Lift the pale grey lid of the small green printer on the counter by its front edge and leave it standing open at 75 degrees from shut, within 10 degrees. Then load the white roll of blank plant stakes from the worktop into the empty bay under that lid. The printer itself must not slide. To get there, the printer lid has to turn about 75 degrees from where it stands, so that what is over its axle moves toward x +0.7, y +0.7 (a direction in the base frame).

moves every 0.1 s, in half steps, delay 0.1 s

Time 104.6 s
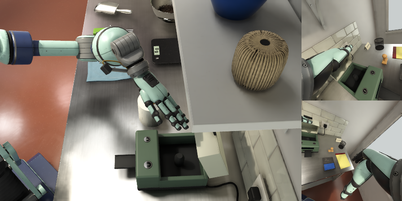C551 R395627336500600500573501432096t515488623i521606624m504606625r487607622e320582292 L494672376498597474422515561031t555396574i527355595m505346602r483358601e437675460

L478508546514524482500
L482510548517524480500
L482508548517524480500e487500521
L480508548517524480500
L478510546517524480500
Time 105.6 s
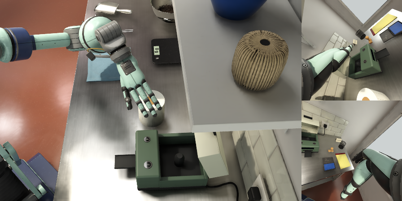C551 R395627336500600500573501432096t515488623i521606624m504606625r487607622e320582292 L487679400532595497464515592031t555396574i527355595m505346602r482358601e422679480

L481534544517524480500
L481540544517524480500
L482542546517524480500
L485540544517522480500
L486536537514518484500
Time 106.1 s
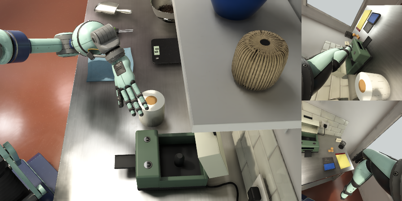C551 R395627336500600500573501432096t515488623i521606624m504606625r487607622e320582292 L483689413550586501487506599031t555396574i527355595m505346602r482358601e409691483

L489528527512514487500
L494514515505508493500
hold
hold
hold
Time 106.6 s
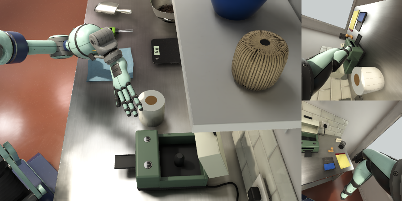C551 R395627336500600500573500432096t515488623i521606624m504606625r487607622e320582292 L482694417558582502496501600031t555396574i527355595m505346602r482358601e401695485

hold
hold
L496498502
hold
hold
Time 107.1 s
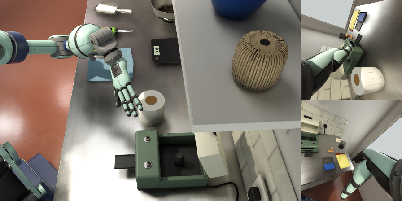C551 R395627336500600500573500432096t515488623i521606624m504606625r487607622e320582292 L482694417558582502496501600031t555396574i527355595m505346602r482358601e401695485

hold
Lt504502500i500501500r500499498
Lt524521509i498504504m500503502r500498498
Lt529553525i496506506m500507504r502501499
Lt508585538i495512510m499517506r504509504
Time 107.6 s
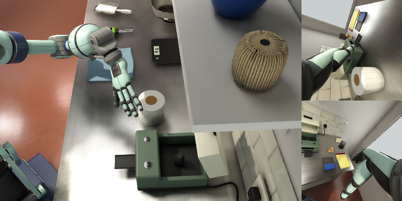C551 R395627336500600500573500432096t515488623i521606624m504606625r487607622e320582292 L482694417558582502496501600039t571407579i526358598m505349604r483358602e401695485

Lt465600531i496511508m499518503r504510504
Lt437586510m500511500r503507501
Lt445554494m500504499
Lt469526489i500501500m500502500
Lt489510493m500502500
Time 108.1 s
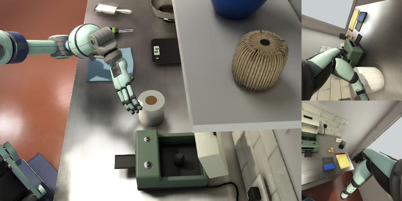C551 R395627336500600500573500432096t515488623i521606624m504606625r487607622e320582292 L482694417557582502496501600096t522530612i521370607m504368608r488369605e401695485

Lt498504496
Lt499500498i500501501m500502501r500501501
L504510500t499496503i500504504m500505504r500505504
L516528500t499492506i500508507m500508507r500508507
L524538499t499490508i500510508m500510508r500510508
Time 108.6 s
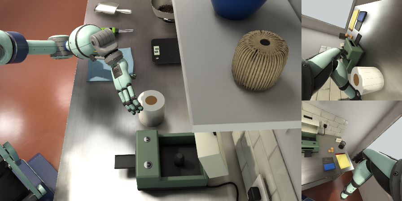C551 R395627336500600500573500432096t515488623i521606624m504606625r487607622e320582292 L483696417557582502496500600096t516534609i521373609m504373611r488372607e401695485

L528540499t500491507i500511508m500511508r500511508
L528540501t500493505i500511507m500511507r500511507
L526540503t500495503i500511507m500511507r500511507
L522536503t500496502i500511506m500511505r500511505
L520532502t500495502i500511505m500511503r500511503
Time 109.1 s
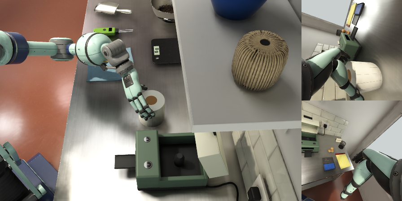C551 R395627336500600500573500432096t515488623i521606624m504606625r487607622e320582292 L491707417557582502496500600096t515521618i521389622m504390623r488389619e402696484

L514520504t500494504i500511503m500511502r500511501
L504506502t500492504i500509501m500510501r500510501
Lt500505497i500504500m500505500
Lt500499500i500501501m500500499r500504500
L498500502t500480505i500508502m500504500
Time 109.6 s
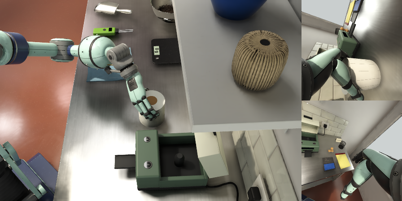C551 R395627336500600500573500432096t515488623i521606624m504606625r487607622e320582292 L494711417558582502496501600096t515519620i521401625m504402625r488404622e402697483

Lt500463507i500517502m500507500
Lt501459505i500523502m500511501r500506501
Lt500466503i499524502m500513500r500509501
hold
Lr501508501
Lm501513500r501508501
L496480503502500500500
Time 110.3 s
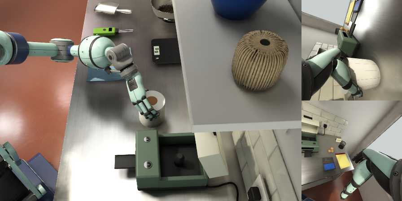C551 R395627336500600500573500432096t515488623i521606624m504606625r487607622e320582292 L494711417558582502496501600093t515509623i521401626m503401625r487404622e402697483

L496452503502500498500
L494422503501500494500t497468503r501507500
L488402503501500490500
L484394502502500486500
L484396500500500484500
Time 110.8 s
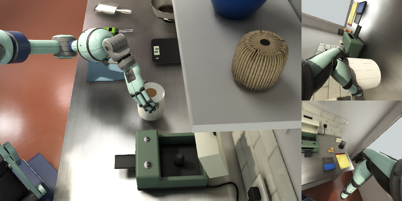C551 R396627336499600500573501432096t515488623i521606624m504606625r487607622e320582292 L493697417560580503496499600093t517509623i521402626m504402625r488404622e406693484

L487402490500500482500t496468503i499524502r500508500
L493410473500500482500
L502436448500500484500
L511468423502500486500
L516492413501500488500
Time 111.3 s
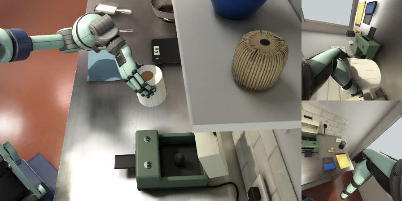C551 R395627336500600500573500432096t515488623i521606624m504606625r487607622e320582292 L493674411572569504495499600093t515510623i521402626m504402625r488405622e414684484

L516502413499502490500
L515506421499502492500t496469503e558446469
L514508431499500492500e554468456
L516506433499500492500e550502435
L519506424499502490500e549534407
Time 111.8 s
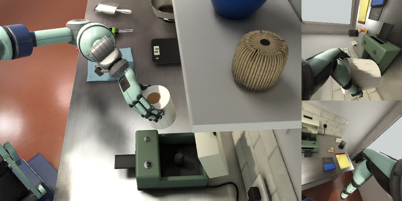C551 R396627336500600500573500432096t515488623i521606624m504606625r487607622e320582292 L498674388577563505495499600093t515510623i521402626m504402625r488405622e427672479

L518506414499502490500
L515504423499502490500
L509502441
L502500470
L495496493
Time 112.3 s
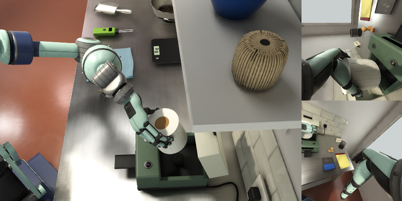C551 R396627335499600500573501432096t515488623i521606624m504606625r487607622e320582292 L504676367582558505495499600093t515510623i521402626m504402625r488405622e435679460

hold
L495496505500500498500
L498496504500500498500
L500500502t496470503r501509501
L508520501499500494500
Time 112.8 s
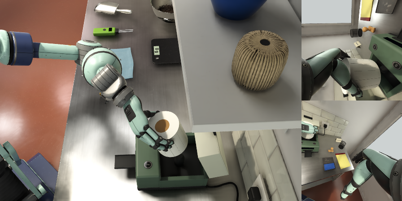C551 R395627336500600500573500432096t515488623i521606624m504606625r487607622e320582292 L504676366582557504496499600093t515510623i521402626m504402625r488405622e436680458

L516542500499502488500
L522554501499502492500r501508500
L526550501498500500500
L524534503499500512500
L520520502497500522500
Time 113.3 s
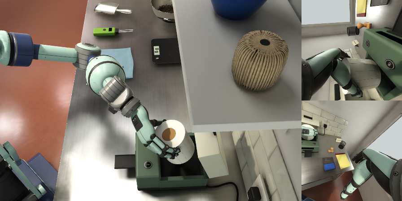C551 R395627336500600500573500432096t515488623i521606624m504606625r487607622e320582292 L510687365584554503496500600093t515510623i521402626m504402625r488404622e433684458

L518512504497500526500
L516516504499500528500
L513520506499500526500
L511530505497500524500
L505538505498500516500t496471503i498524501m500513500
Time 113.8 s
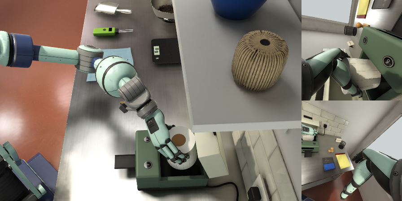C551 R395627336500600500573500432096t515488623i521606624m504606625r487607622e320582292 L516695365569572503496500600093t515510623i521402626m504402625r488404622e437682453

L500544504
L498534504
L498520504
L496506503
hold
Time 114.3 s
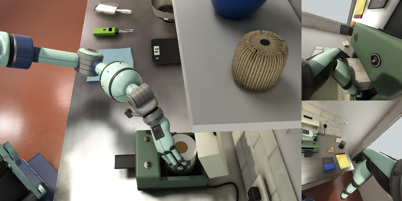C551 R396627336499600500573501432096t515488623i521606624m504606625r487607622e320582292 L517705365564577502496500600093t515510623i521403626m504402626r488405622e436684452

hold
hold
L498500504t498479503i500517502m501509500r501506501
Lt499493502i500506501m500503500r500502500
L496498503t501500500i500499500m500499500r500499500
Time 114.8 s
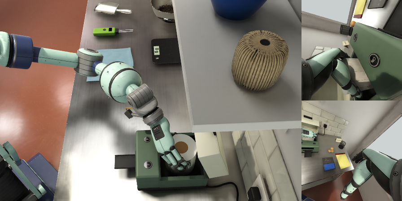C551 R395627336500600500573500432096t515488623i521606624m504606625r487607622e320582292 L517705365564577502496501600093t514511623i521403626m504402626r488405622e436685452

Lt500500501
Lt500500501m500499500r500499500
L496498503500500500500i500500501r500499500
Lt500499500i500499500m500498500r500497500
L494494501t501499500i500496499m500494500r501495500
L482476502t501502498i500492496m500489497r500487498
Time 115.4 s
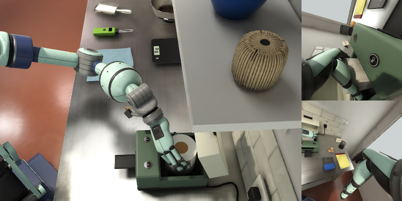C551 R395627336500600500573500432096t515488623i521606624m504606625r487607622e320582292 L516705365564577502497501600096t514516622i521397625m504399626r488401622e436684452

L468454502t501506496i500488494m500488495r500486496
L455442503t500508496i500488494m500489494r500489495
L447438502t500507496i500492495m500492495r500492495
L435436502m500496497r500495496
L425440501
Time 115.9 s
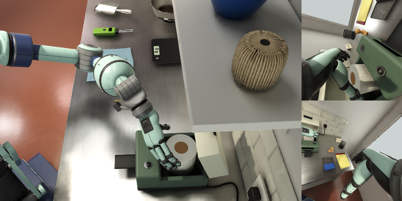C551 R395627336500600500573500432096t515488623i521606624m504606625r487607622e320582292 L508694365564577502497501600096t515523617i521384618m504383619r488385617e436681455

L417442500
L411442499
L407442499
L409444499
L422452499
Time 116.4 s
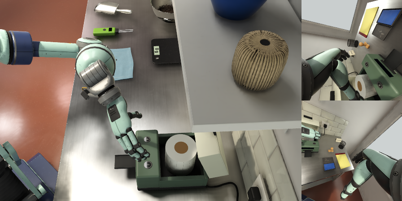C551 R395627336500600500573500432096t515488623i521606624m504606625r487607622e320582292 L485678364564577502496500600096t515525616i521382617m504382618r488382614e437677459

L442466499
L468482502
L490492503
Le505514474
hold
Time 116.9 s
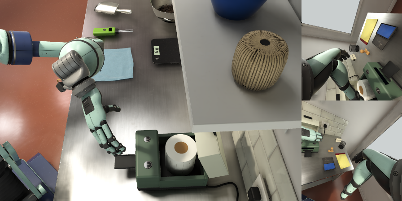C551 R395627336500600500573500432096t515488623i521606624m504606625r487607622e320582292 L473670363564577502497500600096t515525616i521382617m504382618r488382614e439675457

hold
hold
hold
hold
hold
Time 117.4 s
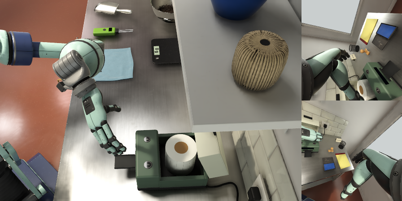C551 R395627336500600500573500432096t515488623i521606624m504606625r487607622e320582292 L473670363564577502497500600096t515525616i521382617m504382618r488382614e439676456

hold
hold
hold
hold
hold
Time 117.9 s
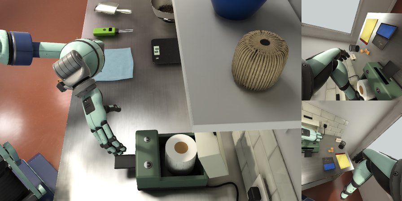C551 R395627336500600500573500432096t515488623i521606624m504606625r487607622e320582292 L473670363564577502497500600096t515525616i521382617m504382618r488382614e439676456

done
